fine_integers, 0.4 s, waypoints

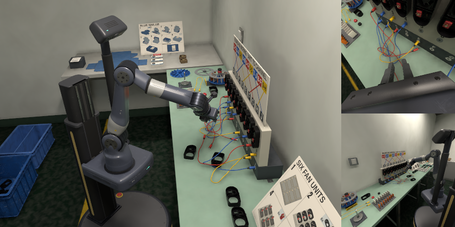R 441 315 158, -2 65 -76, 100 2 0, 23. Base. Camera 1049 -874 956, -51 70 -49, 83 56 -6
44113,31550,15763,-17818,-18229,-6595,2339,0,0,0

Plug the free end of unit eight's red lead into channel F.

38186,34202,7521,-14633,-20380,-5370,2339,-2,-2,0
